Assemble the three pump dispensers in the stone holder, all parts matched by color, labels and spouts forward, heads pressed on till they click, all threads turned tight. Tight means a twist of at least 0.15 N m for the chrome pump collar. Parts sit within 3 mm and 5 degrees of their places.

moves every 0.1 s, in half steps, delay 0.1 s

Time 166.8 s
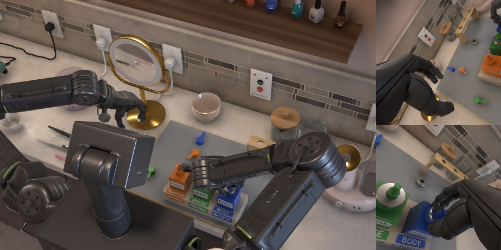C549 R505798455501600500565500576027t509519604i520557605m505560605r492536547l482535542e550715412 L442762488500600500416500446044t513489605i520433606m505433605r492466556l482467549e349721460

hold
hold
R499498498500498500500t505511498i499495499m500493498e496494501 L516500498500494500500t500504500i500496500m500496500
R501498497500496500500t500501500i500499500m500499500e496486500 L535500497500486500500
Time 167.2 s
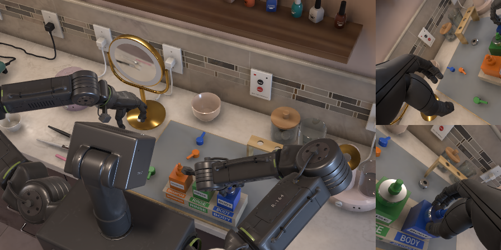C549 R506798455501600500561500580027t512519604i520558605m505560605r492536547l482535542e553718410 L442762488500600500416500446044t513489605i520433606m505433605r492466556l482467549e349721460

Rt500499500i500501500m500501500e492480501 L563504497500476500500
R502492495t500499500i500502500m500502500e488478503 L580508496500468500500
R500476496t500499500i500502500m500502500e486458497 L594512497500462500500m500499500
R501452497t500498500i500502500m500503500e484438487 L600518497502458499500
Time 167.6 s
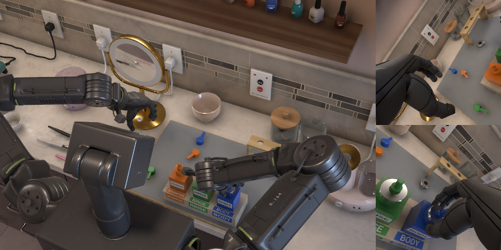C549 R506797455501600500559500581032t511516604i521560605m505562606r492536547l482535542e552715410 L451763488500600500423499436051t513493605i520429606m505429605r492466556l482467549e358713466

R501424497500494500500t501493500i500507500m500507500r500500501l500499501e493426466 L604524496502456499500
R504400494500486500500t501494500i499507500m500506500r500500503l500498504e509424441 L604528496502456499500
R516384485500474500500r500499503l500499503e529432409 L601534495502456499500
R530382473500468500500i500503500r500498505l500500504 L601538495502456499500
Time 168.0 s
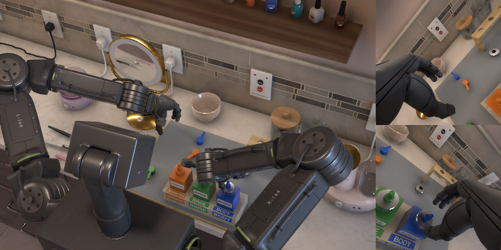C549 R506786455501600500556500583043t512511605i520566605m505568606r492536548l482534544e550703405 L468767488499600499442499418052t513493605i520429606m506428605r492466556l482467549e382704475

R553392460501464502500r500499503l501500503 L599542495501456497500
R573410445501462502500i500501500r500500503l501499503 L597546496501458497500e649506501
R590434434500462500500r500500502l501499502 L594550497502456499500e648506487
R598456427500460500500e566582319 L592552498502456499500e645518479
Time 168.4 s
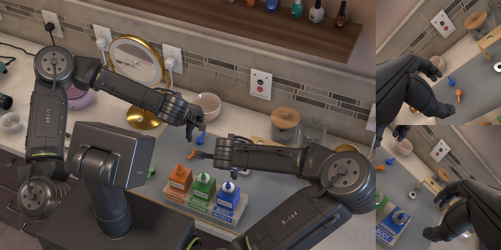C549 R514767449500600500538500592046t512510604i520568605m505569606r492535553l482533548e560697381 L486775488500600499466499406052t513493605i520429606m506428605r492466556l482467549e408703478

R600476422500460500500r500500501l500500501e555622328 L587558498502456499500e635540477
R602488421500462500500r500500501l500500501e535638338 L584562499502456499500e622560478
R598496427499464498500 L580568501502456499500e613576477
R588500433497468499500r500499501 L573574499502456499500e605586472
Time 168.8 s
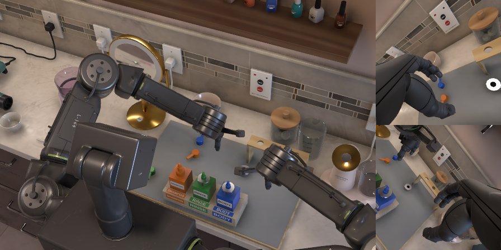C549 R532761436499600501515499599046t512510604i520568605m505569606r492535554l482533550e570715349 L502785488499600500492500400052t513493605i520429606m506428605r492466556l482467549e432709474

R569502447497474499500 L565580500501456497500
R551502460497480499500 L556584500501458497500e592588455
R529500476499488498500 L543584500500460500500e581582449
L530580501500464500500e569572447
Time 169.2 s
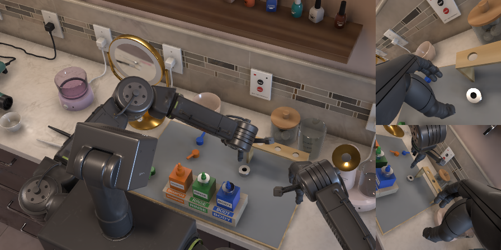C549 R546761426499600501498499600046t512510604i520568605m505569606r492534555l482533550e569732332 L515799488500600500519500402052t513493605i520429606m506428605r492466556l482467549e450724469

L517566500502470499500e551562456
L506548500501478497500e535546469
L500528500
hold
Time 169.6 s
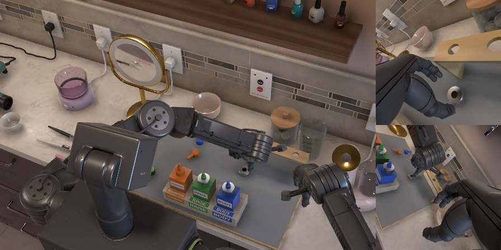C549 R548761425500600501495499600046t512510604i520568605m505569606r492534555l482533550e568734331 L520811488500600500537500407052t513493605i520429606m506428605r492466556l482467549e460735461

hold
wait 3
R496498500 L496498500
L494498500
R494498500
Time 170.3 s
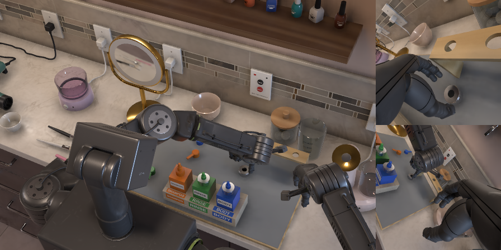C549 R548761425500600501495499600046t512510604i520568605m505569606r492534555l482533550e568734331 L520813488500600500539500408052t513493605i520429606m506428605r492466556l482467549e460736460

hold
hold
R497498499
hold
L497508499t500499500i500499500
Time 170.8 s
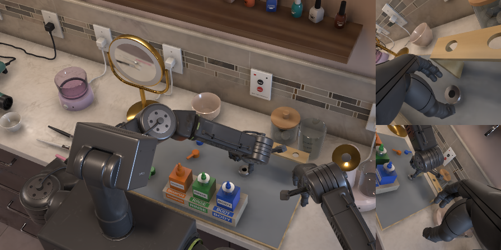C549 R547761425500600501495499600046t512510604i520568605m505569606r492534555l482533550e568734331 L520813488500600500539500408052t513493605i520429606m506428605r492466556l482467549e460736460

L498530501t500494500i500501500m500503500r500500499
L498546501501498502500t500498500m500502500r500501500e506552487
L497552499t500497500i500500499m500502500e507562486
L497540499t500492499i500503499m500505499r500500499l501500499e504548488
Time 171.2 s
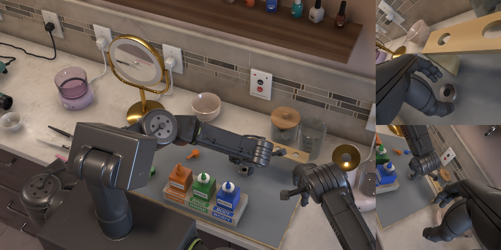C549 R547761425500600501495499600046t512510604i520568605m505569606r492534555l482533550e568734331 L520818488499600500540500408048t513490605i520430606m505430605r492466555l482467549e461740460

L496524500t500499500i500500499m500501500r499500500l501500501e502528493
Lt500502500i500501500
Lr500500501
Lm500499500
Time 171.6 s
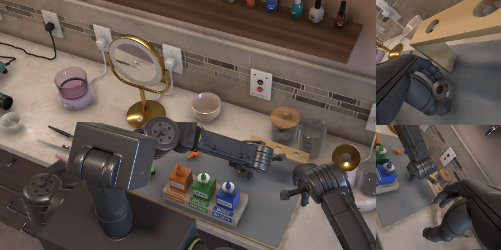C549 R547761425500600501495499600046t512510604i520568605m505569606r492534555l482533550e568734331 L520823488499600500540500408045t513489605i520431605m505432605r491467555l482467550e461746458

L497498499
Lt500495500i500505500m500505500
hold
Lt500495500i500505500m500505500
Lt500496500i500505500m500505500
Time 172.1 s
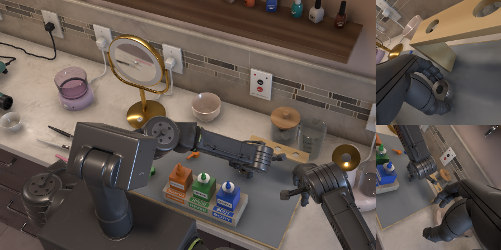C549 R548761425500600501495499600046t512510604i520568605m505569606r492534555l482533550e568734331 L520823488499600500540500408038t513486605i520435605m505436605r492466556l482467550e461746458

Lt500496500i500504500m500505500
Lt500496500i500504500m500505500
Lt500501500i500504500m500501500
Lt500501500i500504500
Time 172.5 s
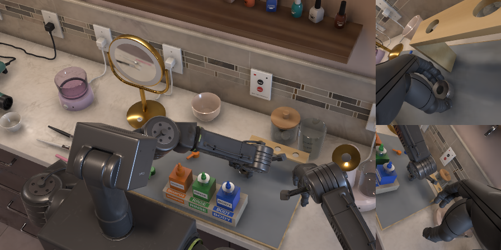C549 R547761425500600501495499600046t512510604i520568605m505569606r492534555l482533550e568734331 L520823488499600500540500408031t513484605i520440605m505440606r492466556l482467550e461746458

Lt500498499i500499500m500501499
Lt500491499i500501500m500504499r500500499l500500499
Lt501486497i500503499m500506498r500500497l500500498
Lt501488498i499505499
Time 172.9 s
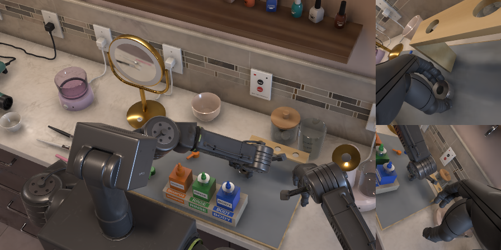C549 R548761425500600501495499600046t512510604i520568605m505569606r492534555l482533550e568734331 L520823488499600500540500408030t513483604i520440605m506440605r492466555l482467550e461746458

L497488499500502500500m499507498l500500498
L496468500500504500500i499506499r500500498l501500498
L492438497500508500500t501489498r500500498e490444519
Re501500502 L485412495499514498500m500507498r500500498l500500498e479414528
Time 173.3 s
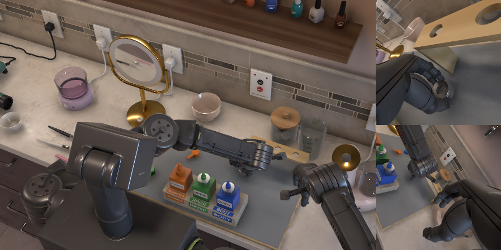C549 R548761425500600501495499600046t512510604i520568605m505569606r492534555l482533550e568734331 L520819488499600500539500408029t513482604i520441605m505440605r492466552l483467547e460744459

L473394491499518498500t501487497r500500498l500500498e461396537
L458384486500522500500t500486497i499506499m500508498r500500498e446388538
L438386479500524500500t500485497i499507499r500500498l500500498e431386538
L423396473500526500500r500499498e423380528
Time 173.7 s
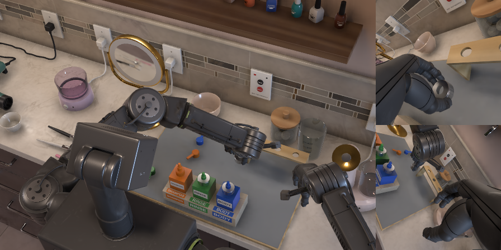C549 R548761425500600501495499600046t512510604i520568605m505569606r492534555l482533550e568734331 L515801487500600501528501404029t513482604i520441605m505441605r492467550l482467545e454727465

L407410466498526501500i499507498l500499498e422370509
L393426463498524501500e419374496
L383442460498524501500e409396497
L378456458498524501500r499499499l500499500e400422503
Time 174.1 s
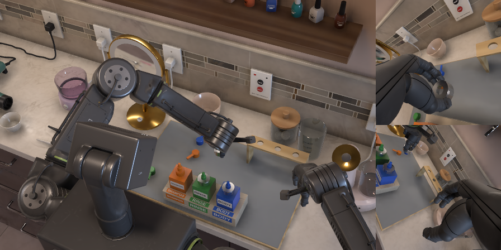C549 R547761425500600501495499600046t512510604i520568605m505569606r492534555l482533550e568734331 L499786481501600501512501401029t512482604i519442605m505441605r492466548l482466543e440705468

L379472460499524503500
L385488459499522503500
L405504467499518503500
L433518477498512501500
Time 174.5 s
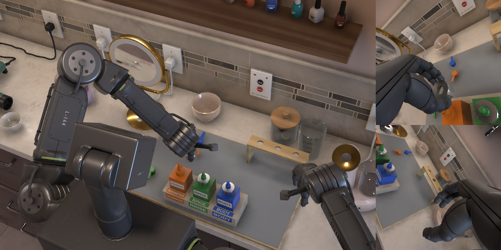C549 R547761425500600501495499600046t512510604i520568605m505569606r492534555l482533550e568734331 L479782474501600501498501400029t512482604i519442605m505441605r491465548l482465543e422693469

L462522485498508501500
hold
L492506497
hold
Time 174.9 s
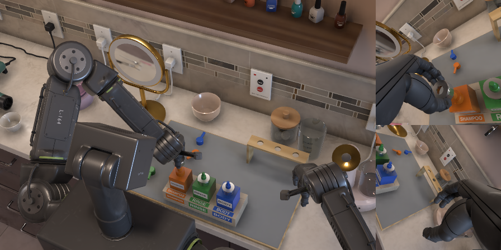C549 R548761425500600501495499600046t512510604i520568605m505569606r492534555l482533550e568734331 L473785472501600500494500400029t512482604i519442605m505441605r491465548l482465543e417693471

hold
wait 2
L498500501
L498502501
L498504501
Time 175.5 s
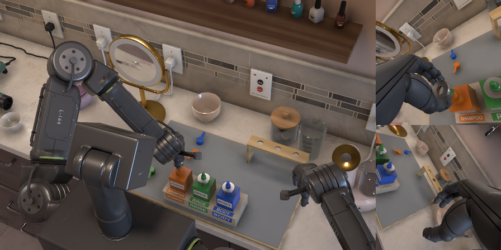C549 R547761425500600501495499600046t512510604i520568605m505569606r492534555l482533550e568734331 L472785472501600500494500400029t512482604i519442605m505441605r491465548l482465543e416693471

L497508499
L497510499
L497512499
L497512499
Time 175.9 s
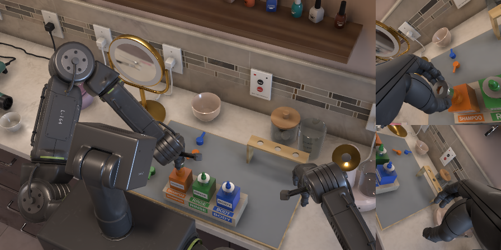C549 R547761425500600501495499600046t512510604i520568605m505569606r492534555l482533550e568734331 L473787472501600500494500400029t512482604i519442605m505441605r491465548l482465543e417694472

L497512499
L496512500e511504500
L496512500
L497512499
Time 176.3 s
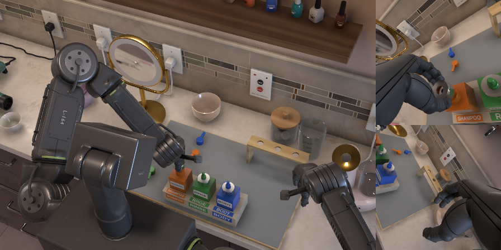C549 R547761425500600501495499600046t512510604i520568605m505569606r492534555l482533550e568734331 L472789472501600500494500400029t512482604i519442605m505441605r491465548l482465543e418696472

L497512499
L497512499
L497512499
L497512499
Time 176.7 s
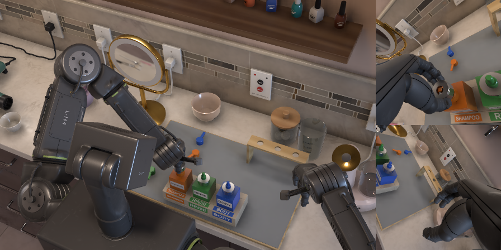C549 R547761425500600501495499600046t512510604i520568605m505569606r492534555l482533550e568734331 L473791472501600500494500400029t512482604i519442605m505441605r491465548l482465543e420697473

L497512499
L497512499
L497512499
L497512499
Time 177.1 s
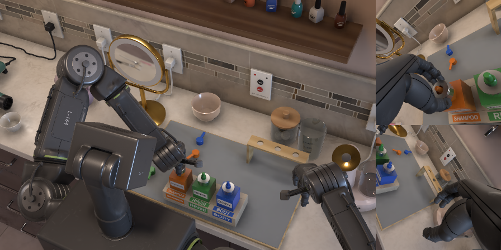C549 R547761425500600501495499600046t512510604i520568605m505569606r492534555l482533550e568734331 L473794472501600500494500400029t512482604i519442605m505441605r491465548l482465543e421698473

L497512499
L497512499
L497510499
hold
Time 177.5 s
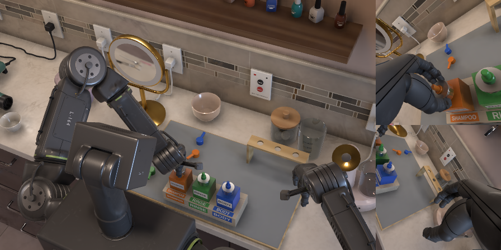C549 R547761425500600501495499600046t512510604i520568605m505569606r492534555l482533550e568734331 L473796472501600500494500400028t512482604i519442605m505441605r491465548l482465543e422700474

L497498499
hold
hold
hold
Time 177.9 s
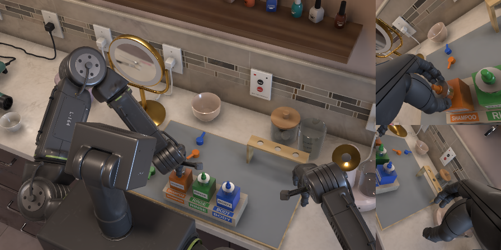C549 R547761425500600501495499600046t512510604i520568605m505569606r492534555l482533550e568734331 L473796472501600500494500400028t512482605i519442605m505441605r491465548l482465543e422700474

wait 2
L496500500500544500500t502482495i499508498m501509496r500499499
L497500497500586500500t502479495i499509498m501511496e409526530
L497500497500618500500t502479494e357562546
L495502498499624498500e334586542
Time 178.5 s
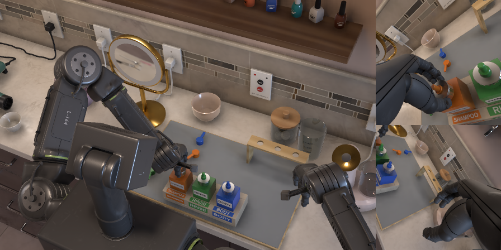C549 R548761425499600501495499600046t512510604i520568605m505569606r492534555l482533550e568734331 L473796472500600499472500404028t513482604i519442605m506441605r491464547l482465543e416701476

L493502498499626498500e342588524
L493502498501624497500e371572506
L497500497501616497500e411544497
L497502497499604498500e465500492
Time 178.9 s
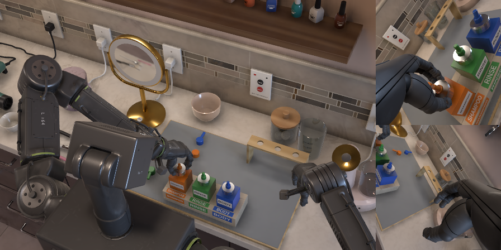C549 R547761425500600501495499600046t512510604i520568605m505569606r492534555l482533550e568734331 L472796472499600499414498450028t513481604i519441605m506441605r491464547l482465543e390714481

L497502497499594498500e509462490
L499500503499580498500e512478497
L501500504500570496500e490536508
L500500500499568498500
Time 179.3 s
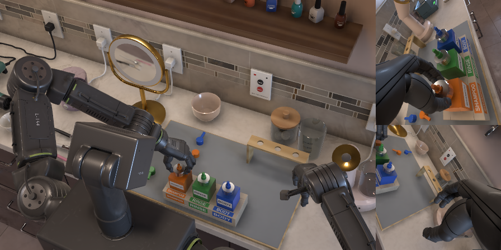C549 R548761425500600501495499600046t512510604i520568605m505569606r492534555l482533550e568734331 L472796471499600500400499507028t513481604i519441605m506440605r491464547l482465543e387712479

L496500500497576499500
L496500500498596501500
L497500497497614499500e546566518
L497500497497624499500
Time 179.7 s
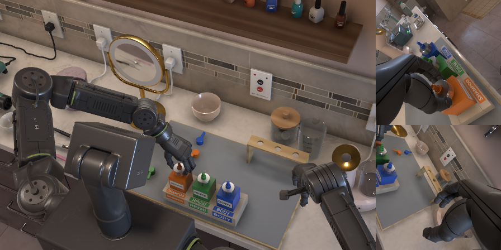C549 R547761425500600501495499600046t512510604i520568605m505569606r492534555l482533550e568734331 L472796472499600501414499551028t513482604i519441605m506441605r491464547l482465543e385725482

L499500496497608499500
L499500496497568499500
L497500497
hold
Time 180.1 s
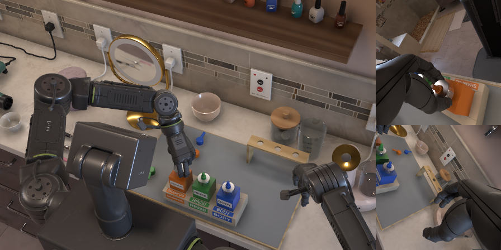C549 R548761425500600500495500600046t512510604i520568605m505569606r492534555l482533550e568734331 L472796472500600500462500592028t513482604i519442605m506441605r491464547l482465543e395732485

L497500499501502502500
hold
hold
L497500499
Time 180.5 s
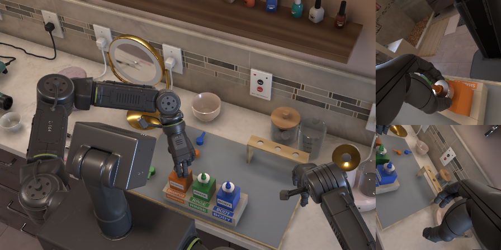C549 R547761425500600501495499600046t512510604i520568605m505569606r492534555l482533550e568734331 L472796472500600500465500594028t513482604i519442605m506441605r491464547l482465543e396733485

L497500499500498500500t500488498i500505499m499506498
L497500497500496500500t500499500i500501500m500501500
L497500499500494500500t500501500i500499500m500499500
L497500499500492500500t500501500i500498500m501498500
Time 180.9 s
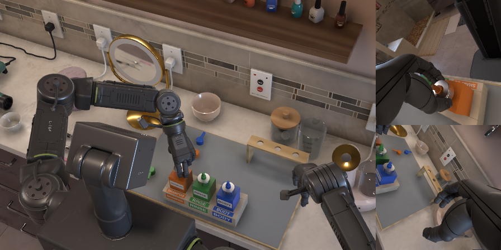C549 R547761425500600501495499600046t512510604i520568605m505569606r492534555l482533550e568734331 L472796472499600500464500593030t513483605i520441605m506440605r491464547l482465543e396733485

L497500499500474500500t500501500i500497500m500498500e480492497
L497500499500436500500t500502500i500497500m500497500
L497500499502402499500t500506500i500494500m500494500r500500501l500501502e435468487
L496498500502382499500t500505500m500495500r500502505l500501503
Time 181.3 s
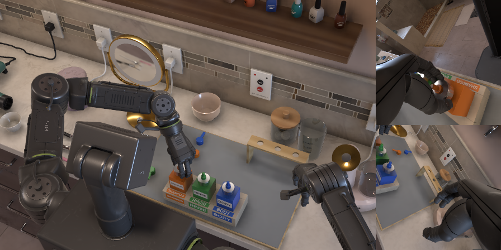C549 R548761425500600500495499600046t512510604i520568605m505569606r492534555l482533550e568734331 L472796472499600500442499582035t513485605i520438605m506437605r491464547l482465543e393731484

L497496499501384497500t500503500i500496500m499496500r500501504l500501502e456430481
L499496498499396496500l501501504
L499496496499410496500r500502503e500432485
L498498494497416499500r500502503l501501503e489490494
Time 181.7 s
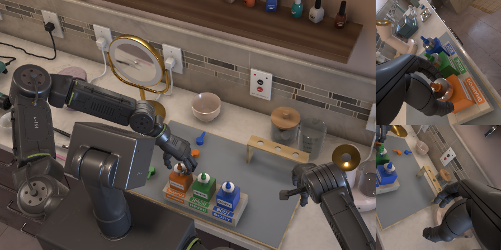C549 R547761425500600501495499600046t512510604i520568605m505569606r492534555l482533550e568734331 L472796472499600500404499527044t513489605i520433605m505432605r491465551l482467547e384721481

L498500494498410501500e471552503
L497500499500398500500l500500501
L500496506503384497500r500499501l500500501
L502494506505378496500e543546517
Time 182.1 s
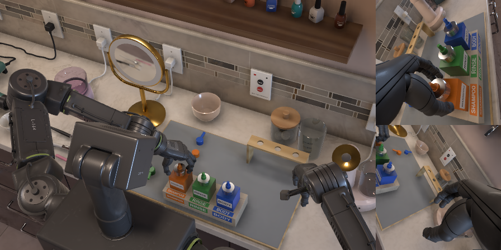C549 R547761425500600500495500600046t512510604i520568605m505569606r492534555l482533550e568734331 L471797471498600498404497472044t513489605i520433605m505432605r492467554l482467549e381724481

L503496503503374497500r500499501e587508519
L504496499502374499500e624462515
L502498499502374499500r500500501e657414500
L500498500503382501500e669386476
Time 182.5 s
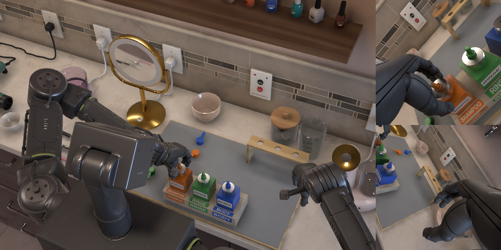C549 R547761425500600500495500600046t512510604i520568605m505569606r492534555l482533550e568734331 L472796471501600498450498414044t513489605i520433605m505432605r492466555l482467550e393727484

L497496503505416502500e628404469
L495496504505456502500
hold
L494498500501496502500
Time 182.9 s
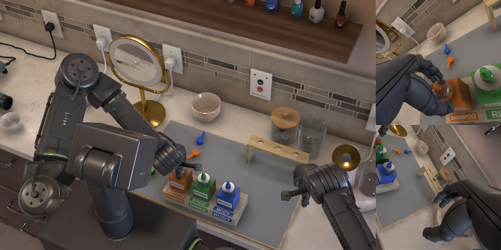C549 R548761425500600501495499600046t512510604i520568605m505569606r492534555l482533550e568734331 L473796472501600500493500400044t513489605i520433605m505432605r492466556l482467550e415712480

hold
hold
L499500498500502500500t500497500i500503500m500503500e500494500
L497500499500506500500t500495500i500505500m500505500e502488495
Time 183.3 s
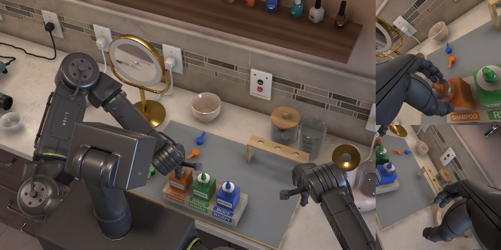C549 R547761425500600500495499600046t512510604i520568605m505569606r492534555l482533550e568734331 L472796472500600500494500400044t513489605i520433605m505432605r492466556l482467550e416711480

Lt500495500m500505500e507480491
L497498499500506500500t500495500i500505500m500505500
L497498499500508500500t500496500i500505500m500505500e505480491
L497498499500518500500t500495500i500505500m500505500e497478493
